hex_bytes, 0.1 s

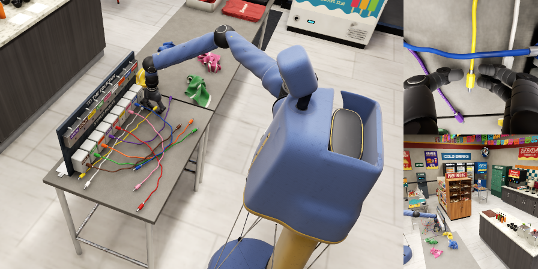R -175 1544 1727, 3 100 6, -87 0 49, 25, tips 0 -25 159, 15 23 159, -15 23 160. Base. Camera 1547, 5 71 71, 100 -8 0

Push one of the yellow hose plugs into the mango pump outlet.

800800800800800800D4E800800800800800800800800800800800800
